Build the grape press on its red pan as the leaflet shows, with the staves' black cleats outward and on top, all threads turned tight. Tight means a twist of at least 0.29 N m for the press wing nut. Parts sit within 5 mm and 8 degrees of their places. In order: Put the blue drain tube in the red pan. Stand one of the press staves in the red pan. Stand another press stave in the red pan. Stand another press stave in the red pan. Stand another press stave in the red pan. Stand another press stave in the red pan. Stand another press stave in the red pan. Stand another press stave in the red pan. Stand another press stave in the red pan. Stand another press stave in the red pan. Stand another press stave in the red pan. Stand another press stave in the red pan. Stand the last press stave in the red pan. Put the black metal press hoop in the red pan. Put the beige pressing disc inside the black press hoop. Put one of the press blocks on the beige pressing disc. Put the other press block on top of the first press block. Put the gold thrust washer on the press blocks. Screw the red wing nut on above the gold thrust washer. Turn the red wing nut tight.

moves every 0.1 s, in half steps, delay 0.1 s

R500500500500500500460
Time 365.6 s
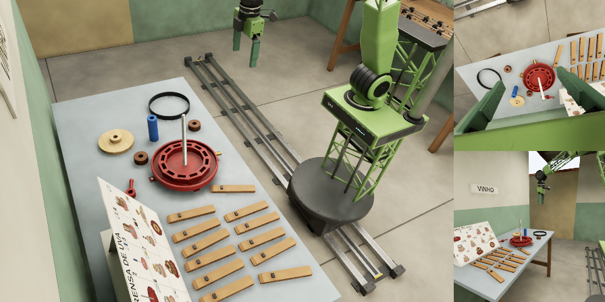C545 R525646509500600500546500411104e622538553

R493506501501502503460
R482516501501506507460
R461536501502512512469
R438556505503520519500
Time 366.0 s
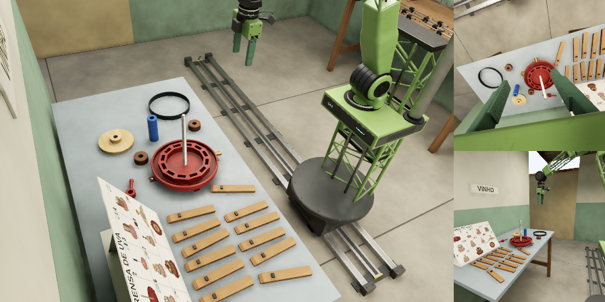C545 R523649510496600501543502410073e622538553

R422570507505524526500
R417574507505526530500
R414576508503526529500
R412578509501526529500
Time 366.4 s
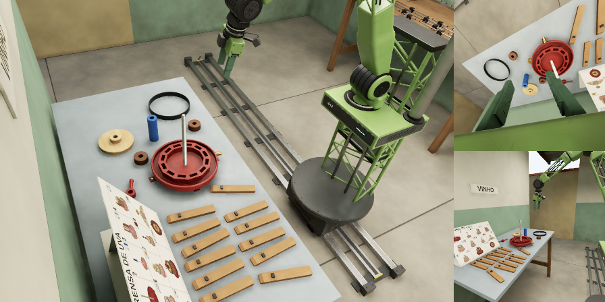C545 R506664511479598506525511404062e612542548

R414576510501526529500
R414576508501526529500
R415574506499524528500
R417572507498522525500
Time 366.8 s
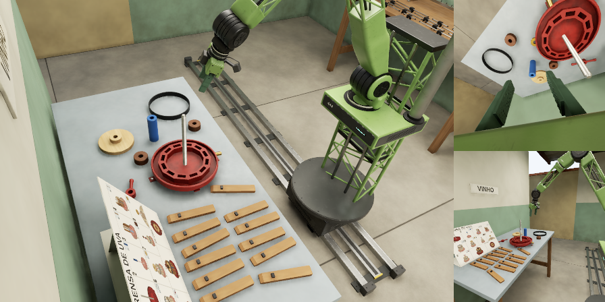C545 R487681513462591513503515401062e597550542

R421568508497522523500
R421570508497522523500
R421568508497520523500
R423568509495518522500
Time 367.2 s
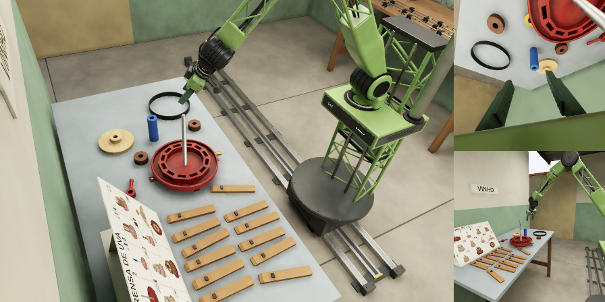C545 R470696515450584518484512402062e580561537

R423570509495520524500
R422570511496520524500
R422572511496518524500
R432566513496516520500
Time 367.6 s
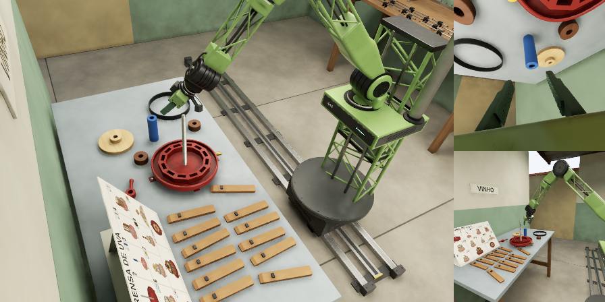C545 R453712517440576524469505405062e564575532

R443558511496512516500
R463544511499508508500
R479530509500504504500
R492514503
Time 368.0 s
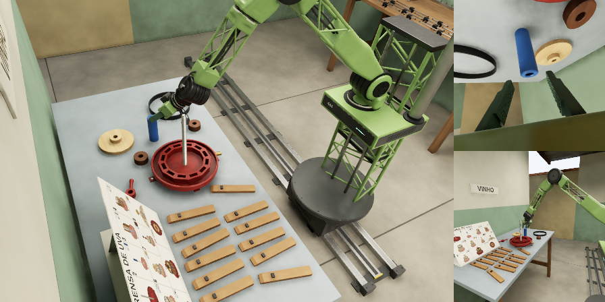C545 R443723520435571528461500408062e552588529

R499504502
hold
hold
R490520504
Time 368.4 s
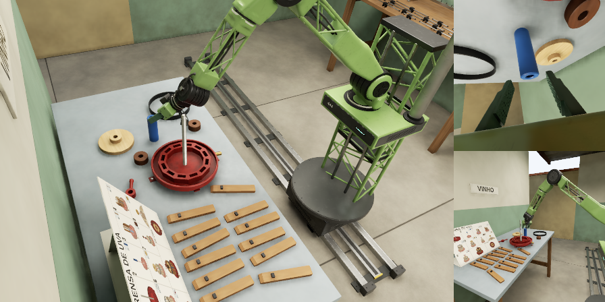C545 R442724520435571528461500408062e551589529

R479536509
R474546511
R476536510
R482528508
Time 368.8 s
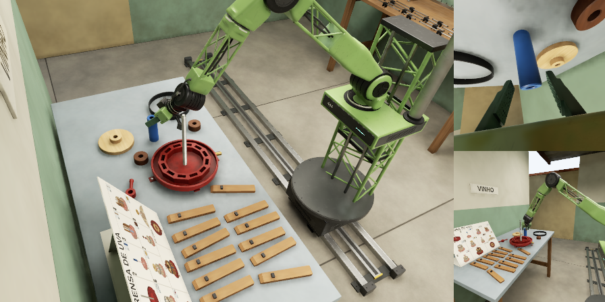C545 R438732522435571528461500408062e546594529

R487522505
R495510502
R497506501501500498463
hold
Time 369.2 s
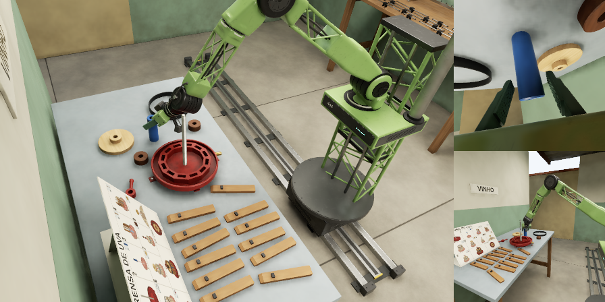C545 R436736523435571528461500408062e543599529

R498500499
hold
R500500500
hold
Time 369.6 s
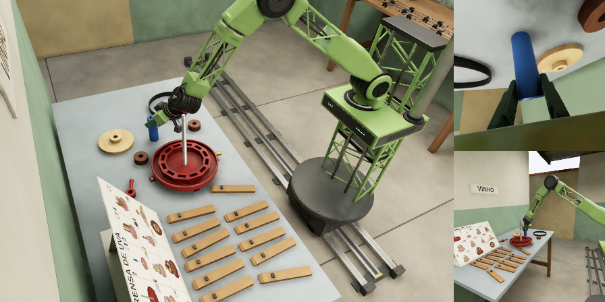C545 R435736523436571528461500408039e543599529

R500496500
R500482500
R501460498499500502500
R507426488498498504500
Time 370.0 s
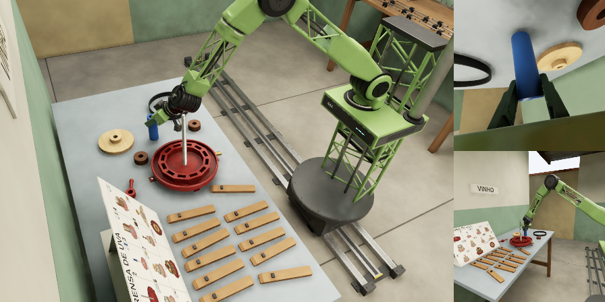C545 R435733523435571528461500408039e543598529

R517400475500496504500
R533388462498496504500
R545394454499494502500
R551394450500494500500
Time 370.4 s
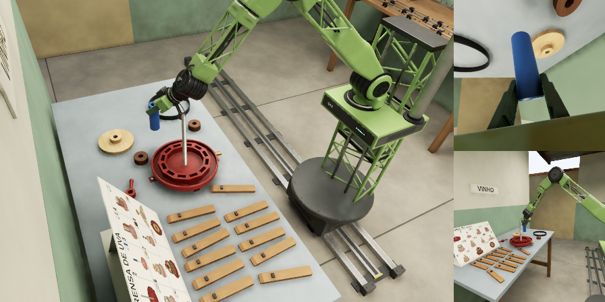C545 R440712516433569525463498407039e554585530

R550394447499496502500
R549396444499496502500
R547398439501496503500
R547398437
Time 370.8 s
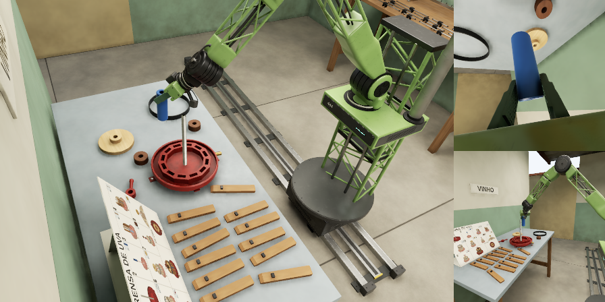C545 R451689505431569522467498406039e571570528

R548402436
R551404434500498500500
R552410433
R555436436501498498500
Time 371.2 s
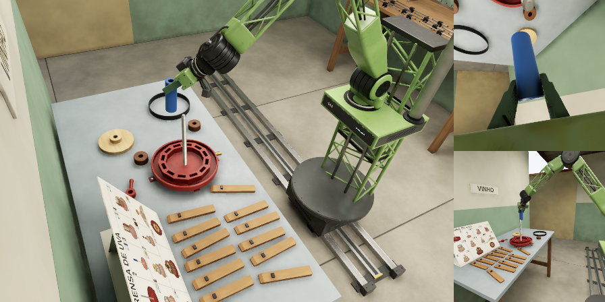C545 R462668490430568522468498405039e587560526

R551466445500498496500
R534496469500498494500
R517516490502500494500
R504518500
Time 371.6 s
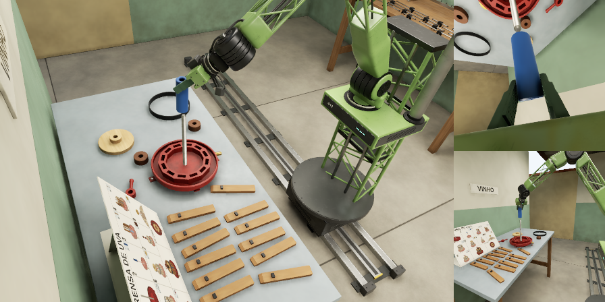C545 R472662481432570521470500405039e596556523

hold
R502500501
hold
hold
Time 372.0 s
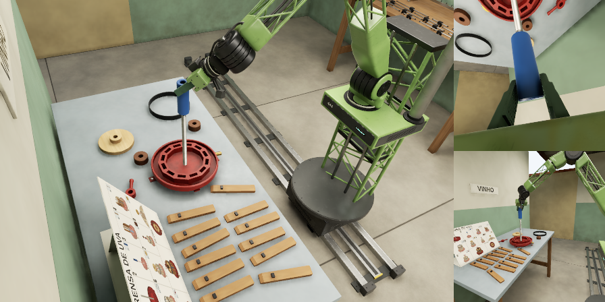C545 R472664481433571522469500405039e595557522

hold
R500504500
R501510503
R501514503
R502516501
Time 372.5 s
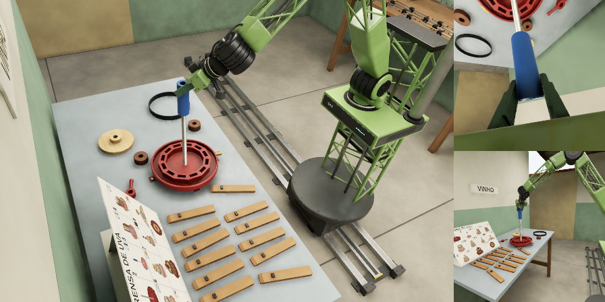C545 R472665481433571522469500405039e595557522

R501520498
R500522500
R500528500
R500536500
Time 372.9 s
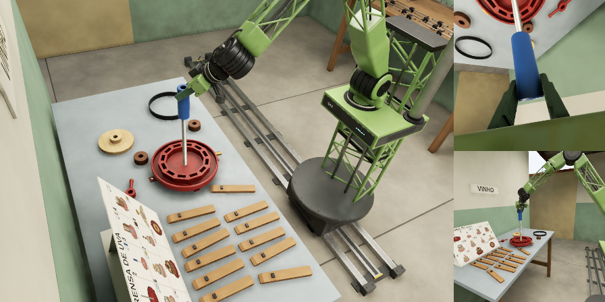C545 R472669481433571522469501405039e593558521

R500548500
R500560500
R500570500
R500574500
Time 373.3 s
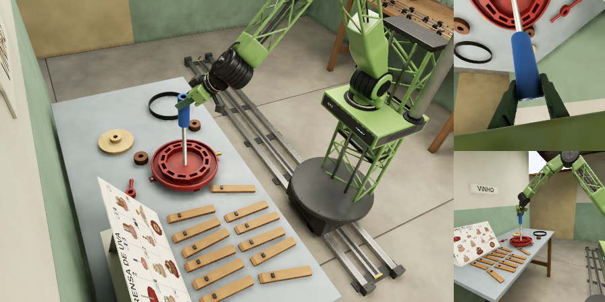C545 R472679481433571522469500405039e589562518

R502580501
R500584500
R501586498
R501586498
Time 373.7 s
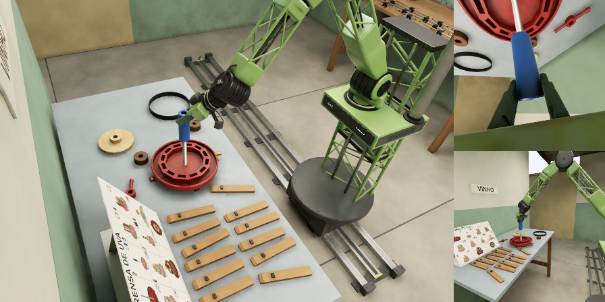C545 R472697481433571522469500405039e581569513

R500582500
R500578500
R502570501
R502562501
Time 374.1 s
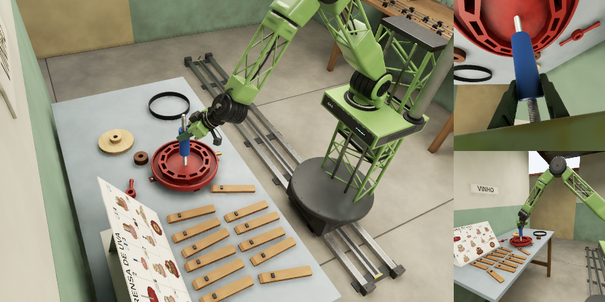C545 R472715481433571522469500405039e573579507

R500552500
R500544500
R500524500
hold
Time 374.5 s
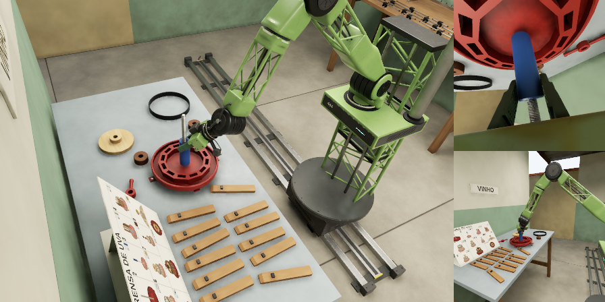C545 R472727481433571522469500405039e568586503

R502500501
hold
R500500500500500500515
hold
